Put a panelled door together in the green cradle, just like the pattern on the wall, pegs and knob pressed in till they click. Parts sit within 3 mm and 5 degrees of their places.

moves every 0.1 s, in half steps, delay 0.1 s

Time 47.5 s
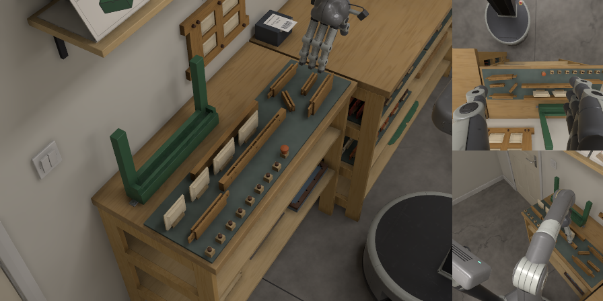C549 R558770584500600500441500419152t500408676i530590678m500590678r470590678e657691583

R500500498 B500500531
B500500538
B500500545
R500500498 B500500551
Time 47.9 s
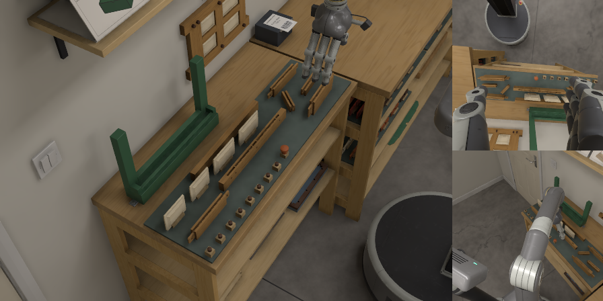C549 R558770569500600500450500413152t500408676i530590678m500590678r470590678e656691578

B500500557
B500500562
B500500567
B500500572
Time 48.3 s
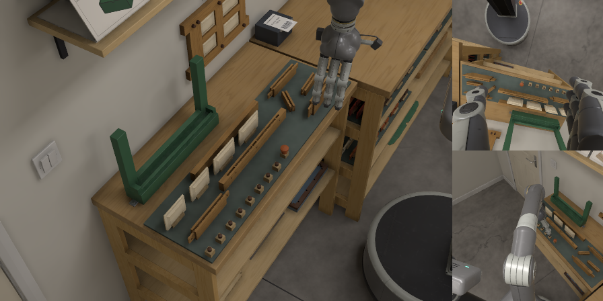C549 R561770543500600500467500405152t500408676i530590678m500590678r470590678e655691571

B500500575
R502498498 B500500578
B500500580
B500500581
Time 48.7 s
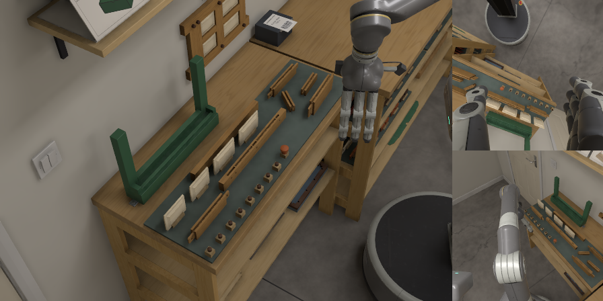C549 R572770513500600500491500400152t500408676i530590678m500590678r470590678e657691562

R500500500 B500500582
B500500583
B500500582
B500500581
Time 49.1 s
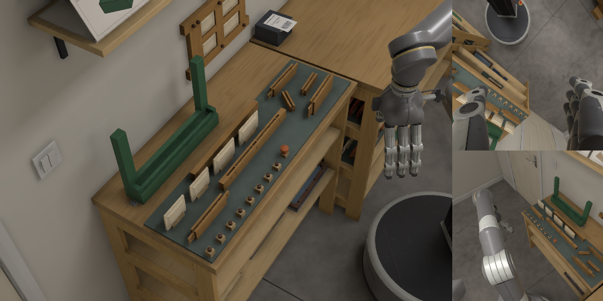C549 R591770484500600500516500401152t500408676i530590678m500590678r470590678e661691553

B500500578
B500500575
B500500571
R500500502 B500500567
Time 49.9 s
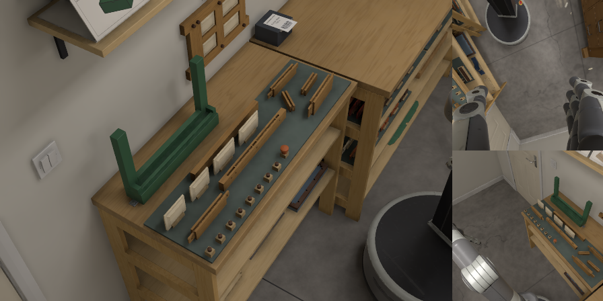C549 R635770450500600500554500416152t500408676i530590678m500590678r470590678e671691542

B500500537
B500500531
B500500523
B500500515
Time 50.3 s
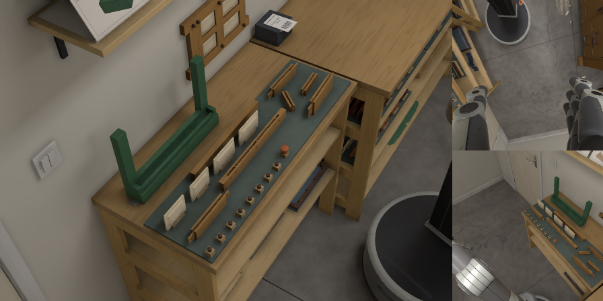C549 R647770445500600500562500421152t500408676i530590678m500590678r470590678e675691540

R496500502 B500500508
B503500502
B510500499
R498500498 B519500499
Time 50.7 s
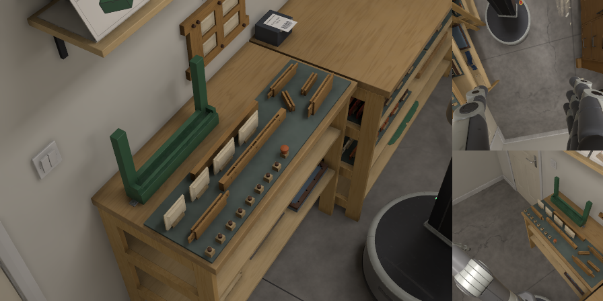C549 R647770444500600500563500422152t500408676i530590678m500590678r470590678e674691538

B528500499
B537500499
B545500499
B553500498
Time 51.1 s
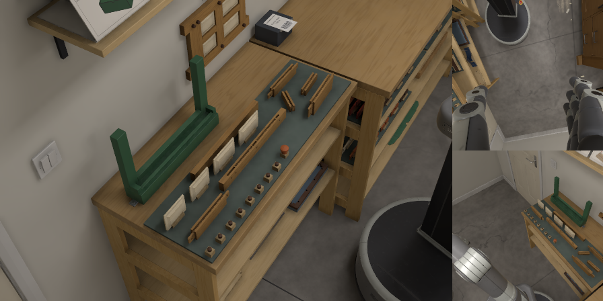C549 R635770434500600500563500422152t500408676i530590678m500590678r470590678e661691528

B558500498
B562500498
B566500498
B568500498
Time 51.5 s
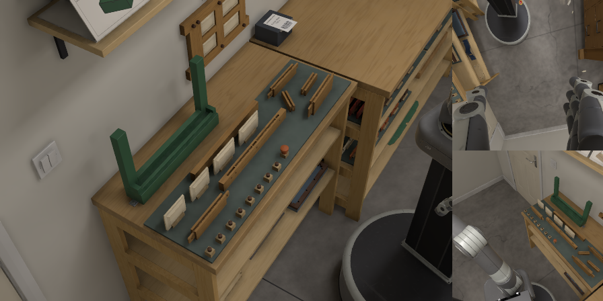C549 R613770417500600500562500422152t500408676i530590678m500590678r470590678e640691512

B569500498
B568500498
B565500498
B561500498
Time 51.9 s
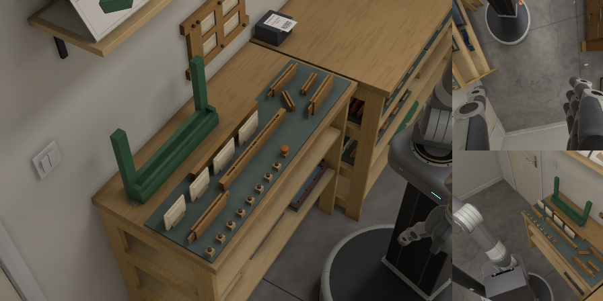C549 R588770399500600500562500421152t500408676i530590678m500590678r470590678e617691493

B556500498
B550500499
B543500499
B535500499
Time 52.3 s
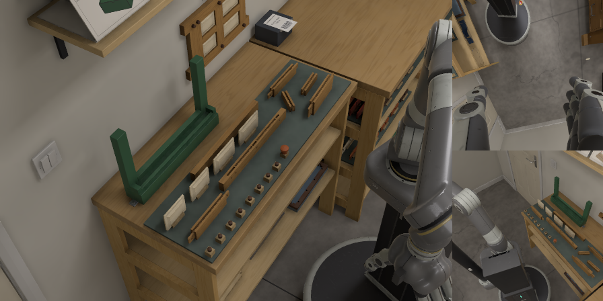C549 R570770385500600500561500421152t500408676i530590678m500590678r470590678e599691480

B526500499
B516500500
B507500500
B501500496
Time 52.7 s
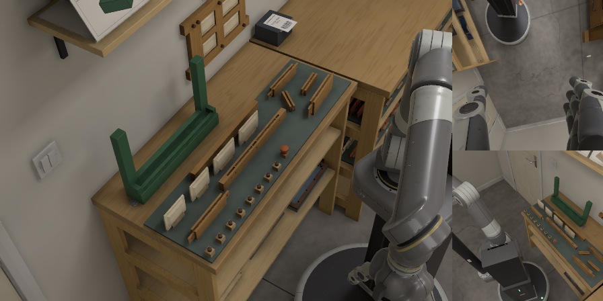C549 R564770380500600500561500421152t500408676i530590678m500590678r470590678e592691475

B500500488
B500500478
B500500468
R498500502 B500500459
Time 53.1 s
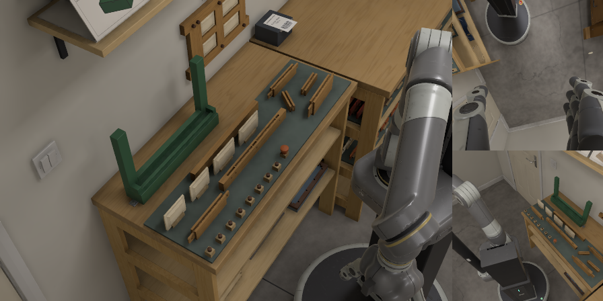C549 R556770384500600500556500417152t500408676i530590678m500590678r470590678e590691476

B500500450
R498500502 B499500443
B500500437
B500500431
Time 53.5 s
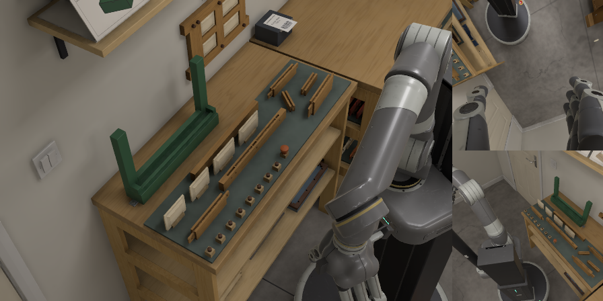C549 R536770395500600500541500409152t500408676i530590678m500590678r470590678e585691480

B500500426
R498500502 B500500423
B500500421
B500500420
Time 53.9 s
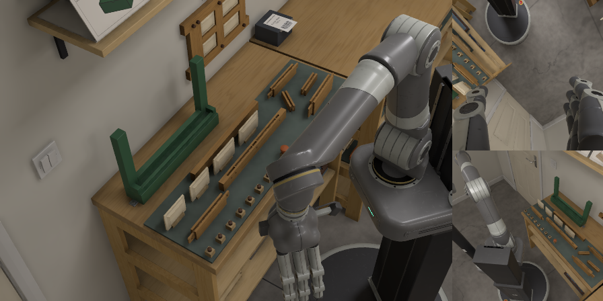C549 R511770416500600500519500402152t500408676i530590678m500590678r470590678e580691487

B500500420
B500500422
B500500425
B500500430
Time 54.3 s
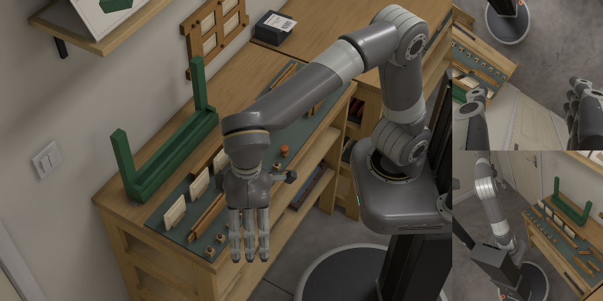C549 R493770443500600500495500400152t500408676i530590678m500590678r470590678e576691496

B500500434
B500500440
B500500448
B500500456
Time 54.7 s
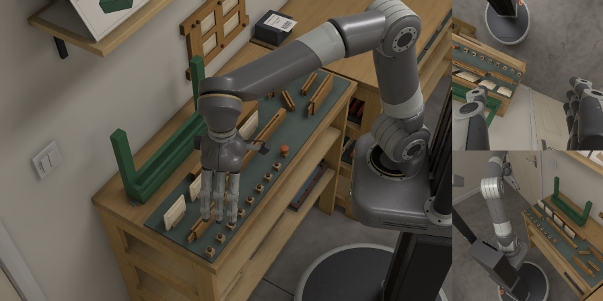C549 R483770466500600500477500403152t500408676i530590678m500590678r470590678e574691503

R500500498 B500500464
B500500473
R502500498 B500500483
R502498496
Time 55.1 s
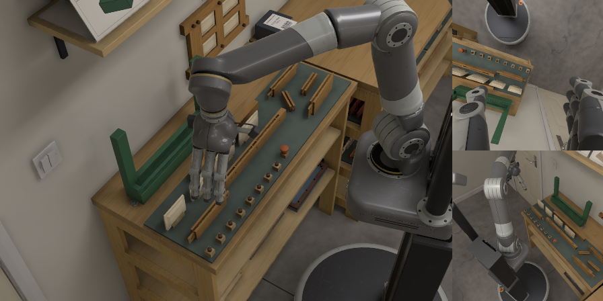C549 R480770477500600500469500405152t500408676i530590678m500590678r470590678e574691506

hold
hold
hold
hold
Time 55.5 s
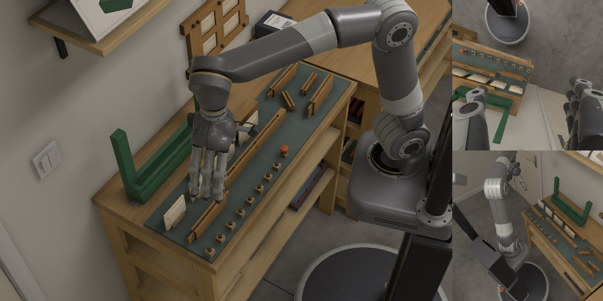C549 R480770477500600500469500405152t500408676i530590678m500590678r470590678e574691506

R500504500
R500516500e500516500
R500532500e500534500
R500544500e500542500
R500548500e500540500
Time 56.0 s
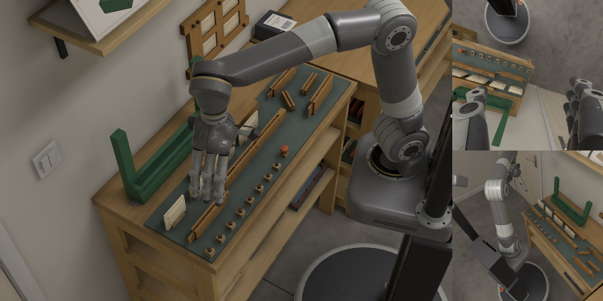C549 R480775477500600500469500405152t500408676i530590678m500590678r470590678e574697506

R502546500e500540500
R500540502e500540500
R500526502e502540500
hold
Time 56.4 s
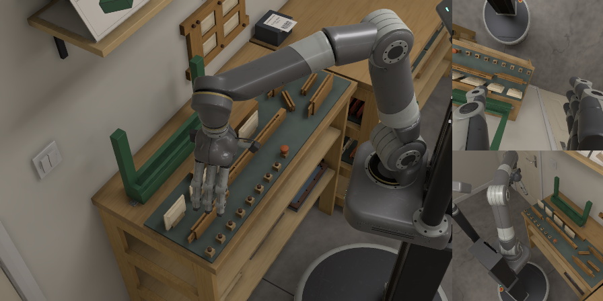C549 R480785477500600500469500405152t500408676i530590678m500590678r470590678e574706506

hold
hold
hold
hold
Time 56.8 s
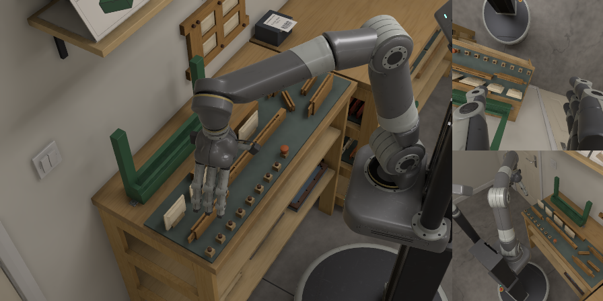C549 R480785477500600500469500405152t500408676i530590678m500590678r470590678e574706506

R503502512500496500500t500505500i500494500m500494500r500494500
R508504529500490502500t500512500i500488500m500488500r500488500
R512510549502484502500i500489500m500489500r500489500
R517518568504478502500t500510499i500490499m500490499r500490499
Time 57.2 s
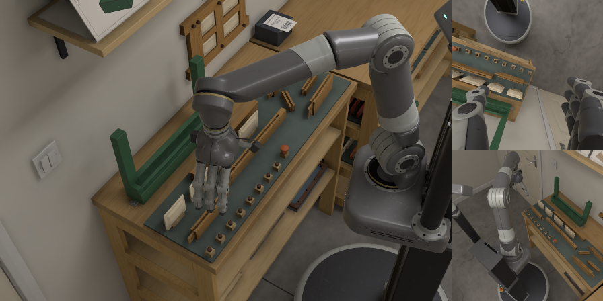C549 R481786481499600500474500404142t500416677i530581679m500581679r470581679e577706507

R518530582504472502500t500508499i500489499m500489499r500489499
R521538592504468504500t500507500i500489500m500489500r500489500
R523546594504466504500t500506500i500488500m500488500r500488500
R525550592504466502500t500507500i500487500m500487500r500487500
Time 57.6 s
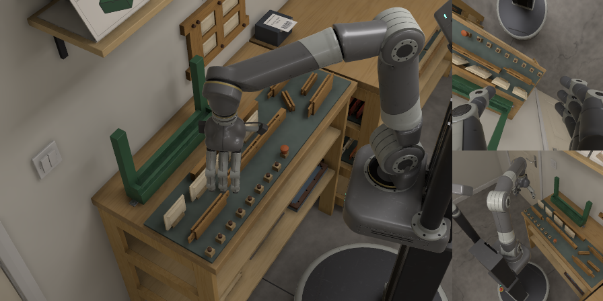C549 R485793500496600502496502400119t500425676i530568678m500568678r470568678e584704511

R523554590506468502500t500508500i500488500m500488500r500488500
R521556590506468504500t500509499i500488500m500488500r500488500
R521556588506468502500t500509499i500488500m500488500r500488500
R521556590506468502500t500510500i500488500m500488500r500488500
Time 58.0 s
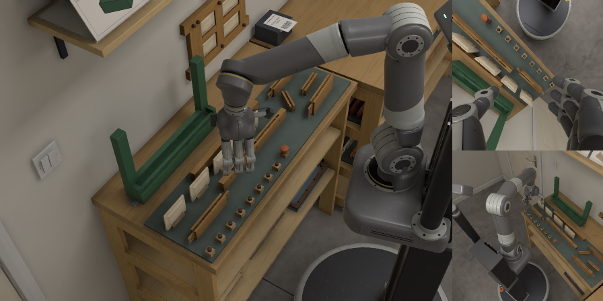C549 R489805520493600504521505402096t500434676i530553678m500553678r470553678e587704513

R521560588508466503500t500510500i500488500m500488500r500488500
R521560586508466503500t500511500i500488500m500488500r500488500
R521560586508468503500t500511500i500488500m500488500r500488500
R521562588508468503500t500511500i500488500m500488500r500488500
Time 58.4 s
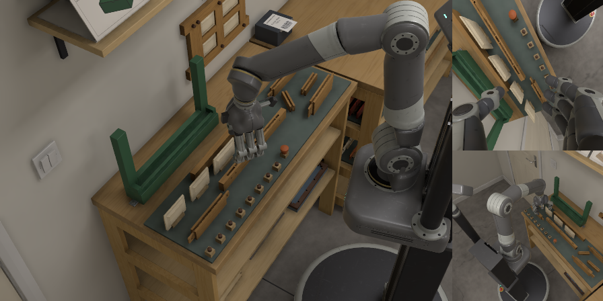C549 R494818539490599506546510412070t500445676i530539678m500539678r470539678e585704515

R521564586508468503500t500512500i500488500m500488500r500488500
R520560580508470503500t500512500i500495500m500495500r500495500
R514542553506478502500t500512500i500495500m500495500r500495500
R506522527504488502500t500512500
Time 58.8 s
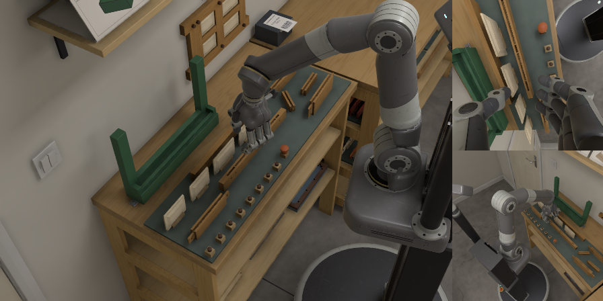C549 R498832557487599509565515425046t500458676i530527678m500527678r470527678e579705519

R505514514502494500500t500512500i500498500m500498500r500498500
R503514514502496500500t500503500i500498500m500498500r500498500
R501514516502494500500t500508498i500495499m500495499r500495499
R503514514502494500500t500502500i500499500m500499500r500499500
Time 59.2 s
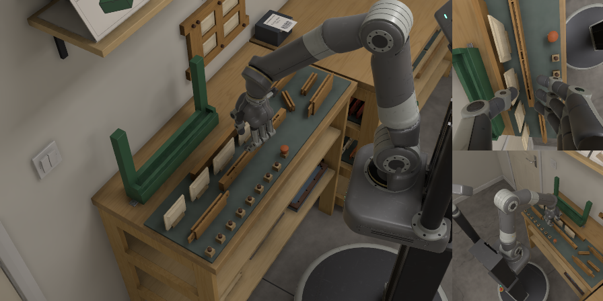C549 R499835561486599509569516429033t500468676i530525678m500525678r470525678e577706520

R505514514502494500500t500508498i500497499m500497499r500497499e499502518
R505514514502494500500t500502500i500503500m500503500r500503500e502502526
R505514518502494500500e502502526
R503514516502492500500t500499501e502504524
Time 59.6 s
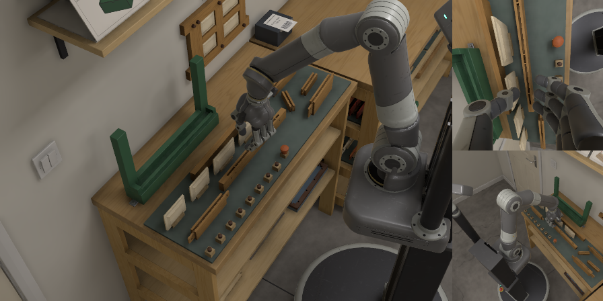C549 R499839564486599510572517433026t500473675i530523677m500523677r470523677e576706524

R505522516502490502500e499506532
R506532525502488502500e495508540
R508540529502488500500e488510545
R506544527504488500500e488514547
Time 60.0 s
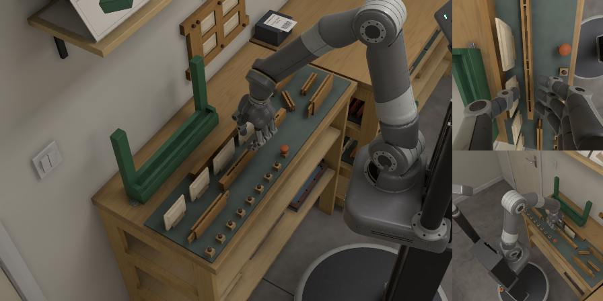C549 R500844569485598510577518439030t500472676i530525678m500525678r470525678e575708533

R506544521504488500500e486514545
R505538514502492500500e487514537
R501526508e492510523
R500514502e495506512
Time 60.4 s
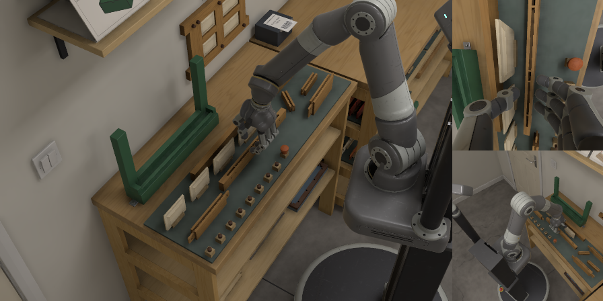C549 R501853573484598511581519445030t500472676i530525678m500525678r470525678e572711541

hold
hold
hold
R500506500
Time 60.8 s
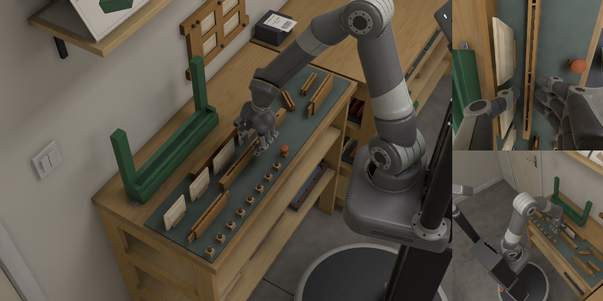C549 R501854573484598511581519445030t500472676i530525678m500525678r470525678e572711541

R498514500
R498526502e490512523
R498534502e487516533
R500534502500500502500e486514527
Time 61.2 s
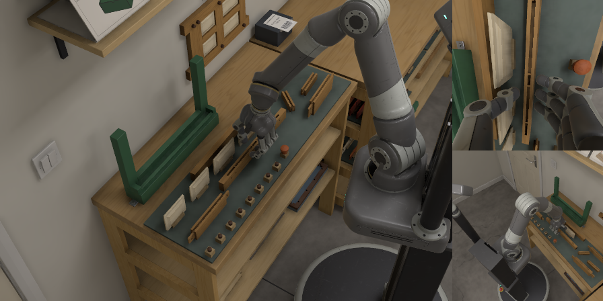C549 R501860574484598511581519445030t500472676i530525678m500525678r470525678e569714546

R500528498e487510517
R500518498e489508509
R500508500e494504504
R500502500e498500502
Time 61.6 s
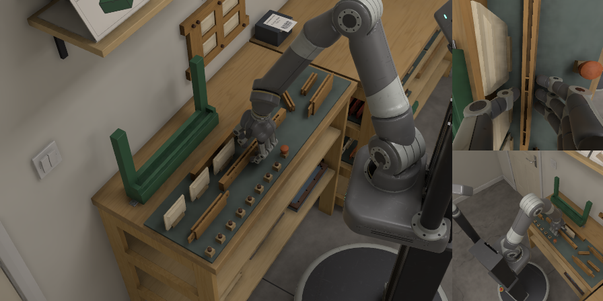C549 R501864574483598511581520445030t500472676i530525678m500525678r470525678e567716548

hold
hold
Rt500504500i500497500m500497500r500497500
Rt500505500i500496500m500496500r500496500
hold
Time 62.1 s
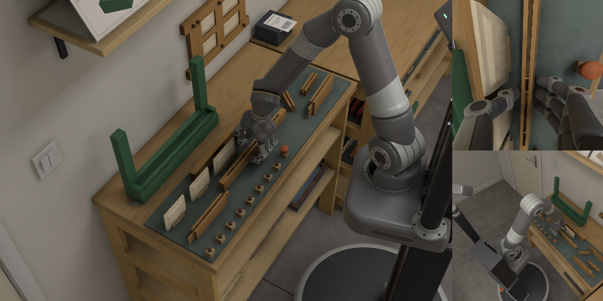C549 R501864573483598511581520445025t500475676i530523678m500523678r470523678e567715549

Rt500505500i500496500m500496500r500496500
Rt500505500i500496500m500496500r500496500
Rt500499500i500496500m500496500r500496500
Ri500496500m500496500r500496500
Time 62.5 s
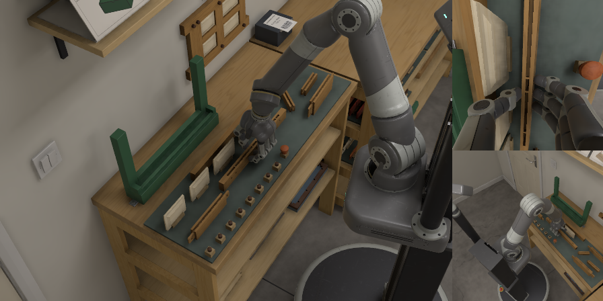C549 R501864573483598511581520445019t500478676i530520678m500520678r470520678e567715549

Rt500509497i500497499m500497499r500497499
Rt500519493i500494498m500494498r500494498
Rt500526489i500491496m500491496r500491496
Rt500522490i500490496m500490496r500490496
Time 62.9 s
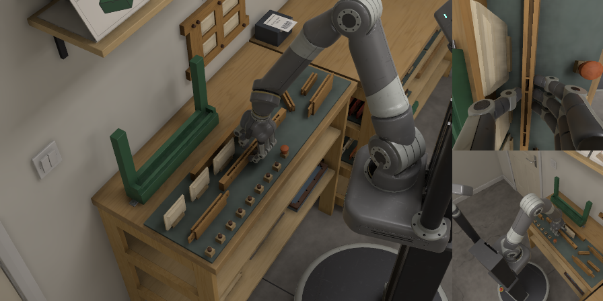C549 R501864573483598511581520445015t500481675i530519678m500519678r470519678e567715548

R500494500t500521491i500488495m500488495r500488495
R498482500m500487495r500487495
R494460498500500498500t500519492i500487495
R488440495500500494500
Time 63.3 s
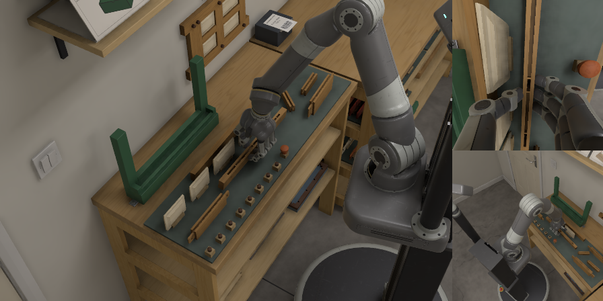C549 R500860573484598511581520445014t500482675i530519678m500519678r470519678e569714547

R477424490501500492500
R463414485501500490500
R445416480501502490500
R428426472499502490500
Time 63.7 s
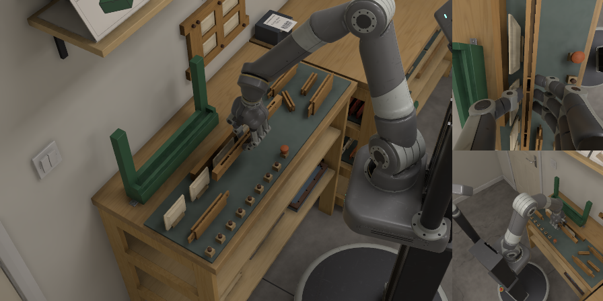C549 R493842570490599512582515445014t500482675i530519678m500519678r470519678e572711540

R414442471497500490500
R404460474497500492500
R397478480494500494500
R393494484494500494500
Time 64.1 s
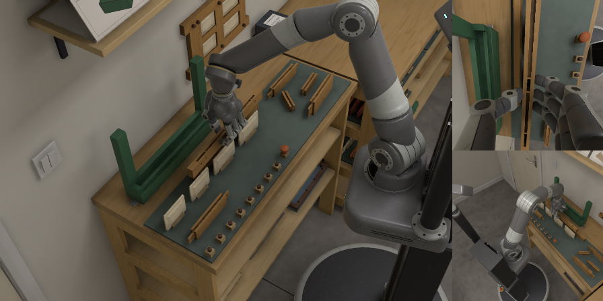C549 R473833564497600508583507444014t500482675i530519678m500519678r470519678e560716544

R392510494494500496500
R395520504492500497500
R403530514492498497500
R410536523492498497500e423588536
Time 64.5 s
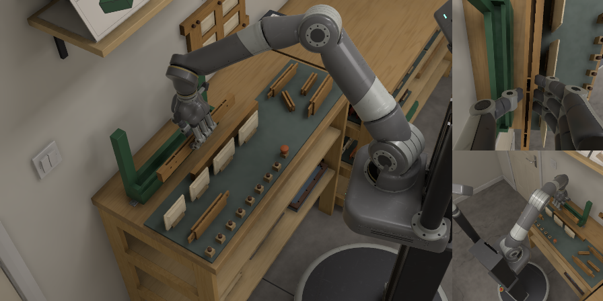C549 R450837564501600503583500444014t500482675i530519678m500519678r470519678e541732552

R424538526494500500500e442590550
R442534529496500502500e463586557
R462526525e478570548
R476518518e487548533
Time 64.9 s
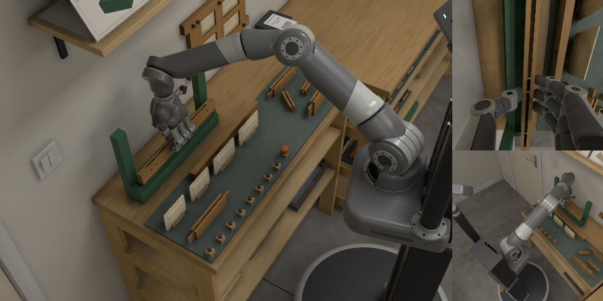C549 R437845569503600498583497444014t500482675i530519678m500519678r470519678e530751562

R485510511500500502500e494530520
R491506507e497518512
hold
hold
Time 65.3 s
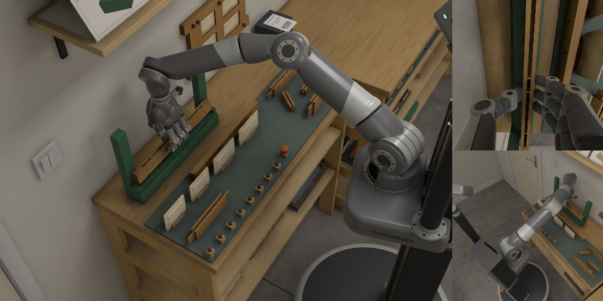C549 R434847571502600498583497444014t500482675i530519678m500519678r470519678e529756565

R500498498
hold
R500500500502500500500t500518493i500486495r500487495
R498500502506500504500
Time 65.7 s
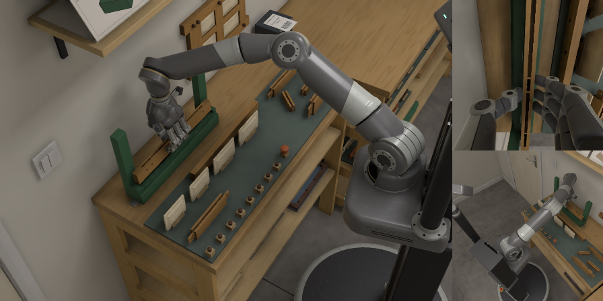C549 R434847571502600499583498444014t500481675i530519678m500519678r470519678e529756565

R498500502507500509500
R498502500507502509500
R498504500506502506500
R498506500504500504500
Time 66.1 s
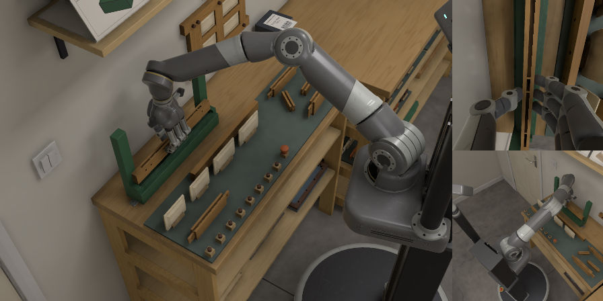C549 R433848571496600504583505444014t500481675i530519678m500519678r470519678e531753565

R500508502
R502508502
R500510500
R500510500
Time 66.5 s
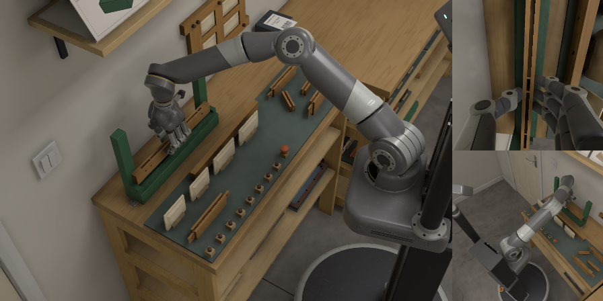C549 R433850571495600504583506444014t500481675i530519678m500519678r470519678e532753566

R500508500
R500508500
R500508500
R500508500
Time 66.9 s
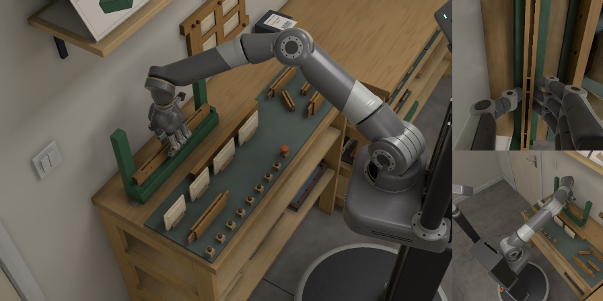C549 R433852571495600504583506444014t500481675i530519678m500519678r470519678e531754566

R500508500
R500508500
R500508500
hold
